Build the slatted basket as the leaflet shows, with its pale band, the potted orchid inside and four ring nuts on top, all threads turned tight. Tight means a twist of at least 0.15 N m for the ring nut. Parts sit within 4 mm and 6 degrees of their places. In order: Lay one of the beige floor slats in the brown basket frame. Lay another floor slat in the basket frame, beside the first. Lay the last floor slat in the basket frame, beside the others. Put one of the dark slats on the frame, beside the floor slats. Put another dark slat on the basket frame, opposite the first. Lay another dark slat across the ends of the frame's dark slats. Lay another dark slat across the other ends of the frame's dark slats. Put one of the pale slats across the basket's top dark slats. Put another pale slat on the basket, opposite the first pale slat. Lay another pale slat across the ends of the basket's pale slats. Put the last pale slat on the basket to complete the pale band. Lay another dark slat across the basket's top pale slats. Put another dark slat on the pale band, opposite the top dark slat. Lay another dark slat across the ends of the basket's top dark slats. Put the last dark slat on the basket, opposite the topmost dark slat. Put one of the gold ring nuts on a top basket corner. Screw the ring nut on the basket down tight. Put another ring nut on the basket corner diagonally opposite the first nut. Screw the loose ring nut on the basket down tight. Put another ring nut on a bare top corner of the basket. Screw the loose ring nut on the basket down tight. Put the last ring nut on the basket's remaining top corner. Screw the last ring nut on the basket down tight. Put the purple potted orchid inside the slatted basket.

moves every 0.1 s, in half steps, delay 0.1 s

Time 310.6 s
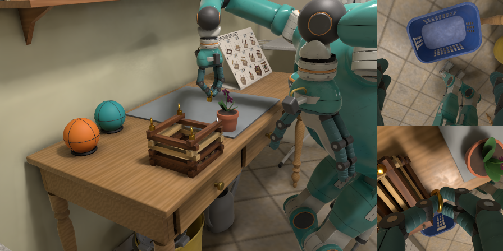C523 R513580511500600500583500556000t500494644i512508646m488506646e527509582 L547573380500600500439500579126t500575645i512426647m488426647e618519355

R523504426500442500500
R520506432500448500500
R519510444498456500500e484504444
R515512457498466500500e489506458
R509512471498478500500e491510473
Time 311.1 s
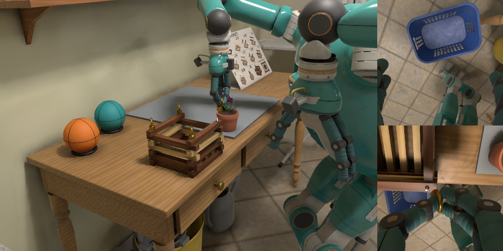C523 R519581492501600500545499589000t500494644i512508646m488506646e520510565 L547573380500600500438500579126t500575645i512426647m488426647e618519355

R504514482498488500500e494510485
hold
hold
hold
R498502500504500500500
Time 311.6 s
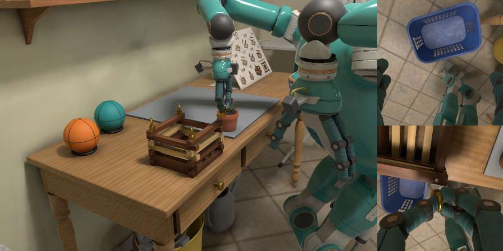C523 R520584487501600500535500594000t500494644i512508646m488506646e519512561 L547573380500600500438500579126t500575645i512426647m488426647e618519355

R494502501508500501500
R490500501510500499500
R488500501512500497500
R488502501512500497500
R488502501512500499500
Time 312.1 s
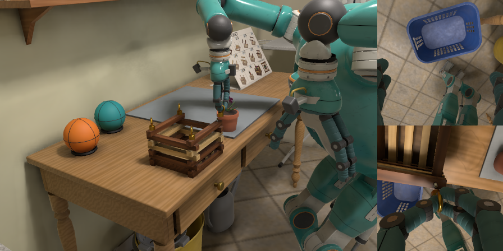C523 R518584488501600507534493594000t500494644i512508646m488506646e518512557 L547573380500600500438500579126t500575645i512426647m488426647e618519355

R490502501512500499500
R492502501512500499500
R494506499
R498510500
R500512500i500481490
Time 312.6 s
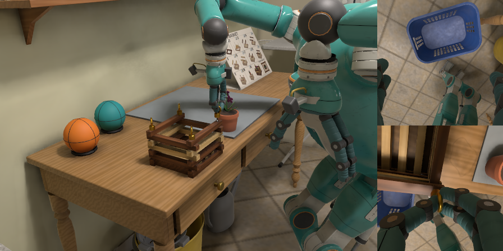C523 R516585488502599517534484592000t500494644i512508646m488506646e518512551 L547573380500600500438500579126t500575645i512426647m488426647e618519355

R500512500
R500512500
R500510500
hold
R500500500
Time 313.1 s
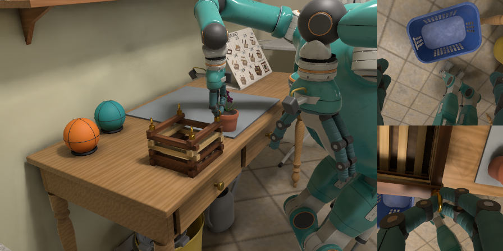C523 R516588488502599516534484592000t500494644i512507646m488506646e517514551 L547573380500600500439500579126t500575645i512426647m488426647e618519355

hold
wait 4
R500500500498550500500
R500500502498600502500e500496514
R502500500498618504500e504490519
R502500500498620504500e507484523 Le500494502
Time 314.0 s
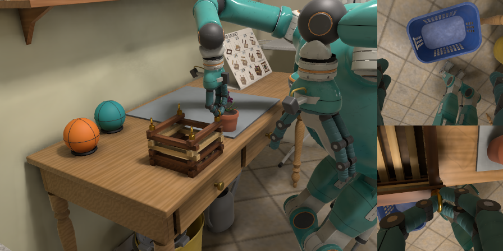C523 R516588488508599514565484575000t500494644i512507646m488506646e517514552 L547573380500600500438500579126t500575645i512426647m488426647e618519355

R502500500498620504500 Le500506500
R502500498498620504500e511476525
R500500498499620506500
R500500498501622506500e514470518
R498500498502620504500
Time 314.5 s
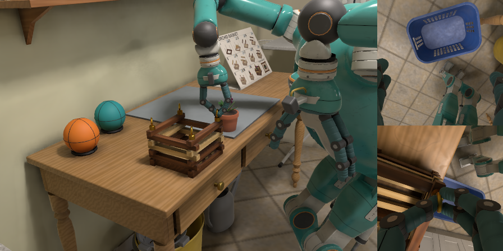C523 R516588487513599499596487474000t500494644i512507646m488506646e520509559 L547573380500600500439500579126t500575645i512426647m488426647e618519355

R498500498502620504500e518462504
R496500500504620504500
R496498500504620504500e520456486
R496498500504620502500e523452478
R496498500504622500500
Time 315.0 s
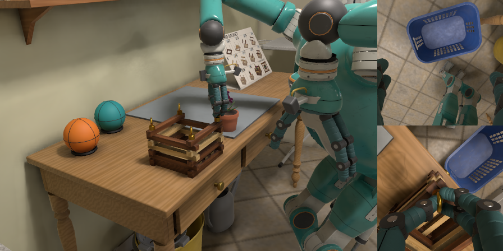C523 R516588487504600491519490402000t500494644i512507645m488506646e524499559 L547573380500600500438500579126t500575645i512426647m488426647e618519355

R496500500504622500500e524456465
R496498502504620500500
R496498502504620498500e525460455
R496498502504620496500
R498498502502620498500
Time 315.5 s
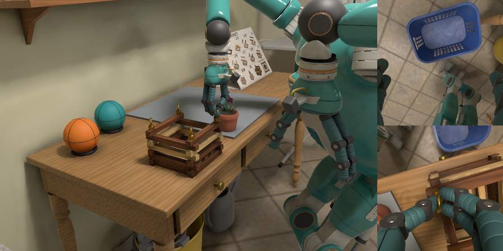C523 R515588487496600495420493440000t500494645i512507645m488506646e530488550 L547573380500600500438500579126t500575645i512426647m488426647e618519355

R500500504502616498500e504496484
R500498502500614496500e489514505
R500498502498614496500e487518509
R500498502498616496500
R502498502498616496500t500517490i500484492m500487494e498502500
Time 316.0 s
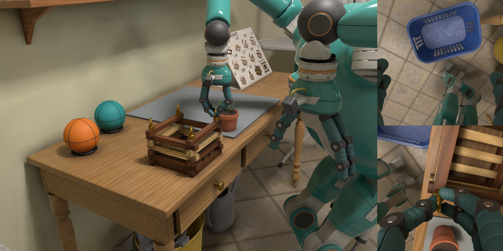C523 R515588488497600500410497543000t500493645i512507645m488506646e531487546 L547573380500600500439500579126t500575645i512426647m488426647e618519355

R504498502498616498500t500508496i500493497m500494497
R502498502496618498500t500499500i500501500m500501500
R502498502498584500500t500499500i500502500m500502500
R502498502498536500500t500498500i500503500m500502500
R500498500500500500500t500498499i500504500m500503499
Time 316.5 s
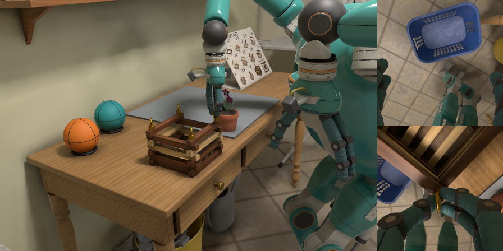C523 R515588488500600500487500599000t500491646i512508645m488508646e533484544 L547573380500600500438500579126t500575645i512426647m488426647e618519355

R498498500500482498500t500491500i500509501m500508500
R500486500500454498500t500490499m500508500
R500468498500426500500t500493500m500506501e483522544
R498470498500402500500t500498500e479530544
R496484498500388498500e478532532
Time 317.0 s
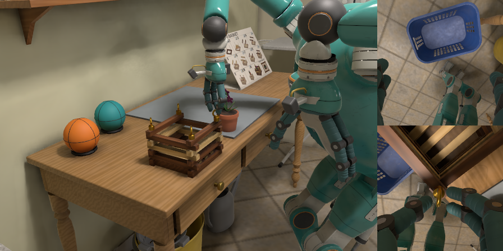C523 R515584488500600500458500591019t500481645i512517646m488516646e531486549 L547573380500600500439500579126t500575645i512426647m488426647e618519355

R498494496500382498500i500501500m500501500e480530520
R500498496500380500500
R502500496500380500500
R502502496500380498500e483530512
R502502496500380498500
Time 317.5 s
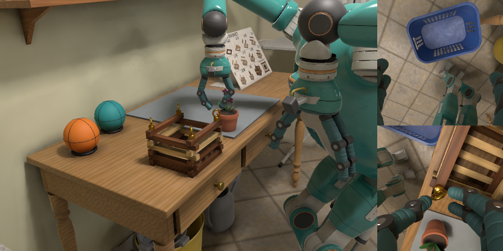C523 R515582487500600500400500506020t500481645i512518646m488518646e526495555 L547573380500600500438500579126t500575645i512426647m488426647e618519355

R504500496500380500500e487526509
R506500499500380500500
R504500500500378500500e489526511
R504500502500380498500
R504500502500380498500e491522507
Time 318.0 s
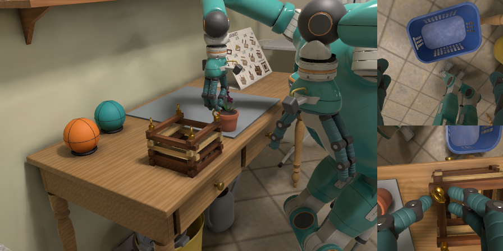C523 R516582487500600500451500413020t500481645i512518646m488518646e522503558 L547573380500600500439500579126t500575645i512426647m488426647e618519355

R502500502500380500500
R502500504500380500500
R502502504500380498500e493522511
R500502504500380500500
R498500504500378500500
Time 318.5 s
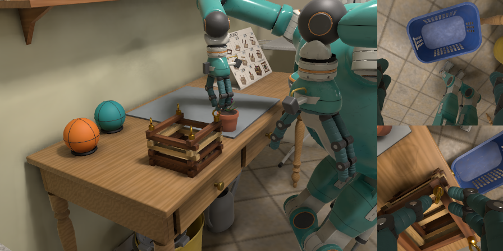C523 R516582488500600500557500418020t500481645i512518646m488518646e520509561 L547573380500600500438500579126t500575645i512426647m488426647e618519355

R496500504502378500500e493522507
R496500502500380500500
R496500500500380500500e496516504
R494500501500380500500
R494500499500380500500e496516502
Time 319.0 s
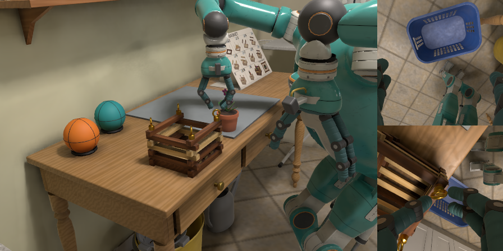C523 R515582488500600500599500516020t500481645i512518646m488518646e518515563 L547573380500600500438500579126t500575645i512426647m488426647e618519355

R494500497500380498500
R494500495502380500500
R498502496500414500500e497510494
R500500498500464500500
hold
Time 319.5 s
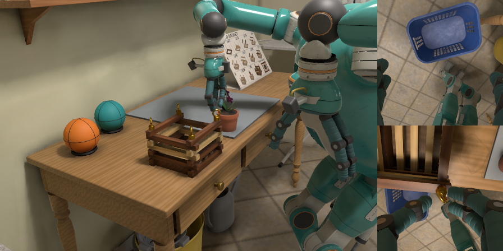C523 R514582488500600500537500593020t500481645i512518646m488518646e517520562 L547573380500600500438500579126t500575645i512426647m488426647e618519355

R500500500500500500500
Rt500501500i500499500m500499500
R500516500t500502500m500498500
R498538504500502500500t500500501m500499500
R499538506500536500500t500502499i500498499m500498499
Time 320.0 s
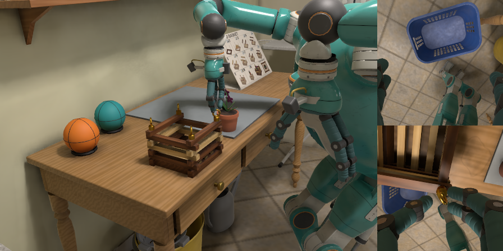C523 R514584488500600500535500594018t500482645i512517646m488517646e517520562 L547573380500600500438500579126t500575645i512426647m488426647e618519355

R501518506500584500500t500501500i500500501m500499500e502496504
R504502504500612502500t500503499i500499500m500498500e504484502
R504498502500620502500t500507498i500495499m500494499
R506500501500620500500t500513495i500491496m500489496e504484502
R506500501500620500500t500514494i500490496m500487495
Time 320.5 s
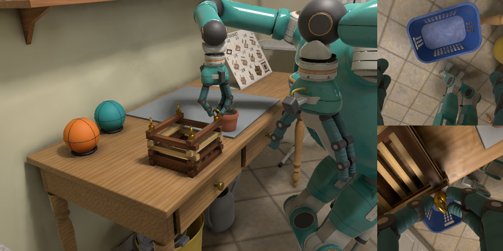C523 R515588489500600500593500536013t500485645i512514646m488516647e517520563 L547573380500600500438500579126t500575645i512426647m488426647e618519355

R506500501500620500500t500510496m500489496e504480496
R508500499500620500500t500505499i500497500m500494499
R506498499500622500500t500503499m500497499
R506498497500620500500t500503499m500499500e505482493
R504500496500620500500t500503500i500499500
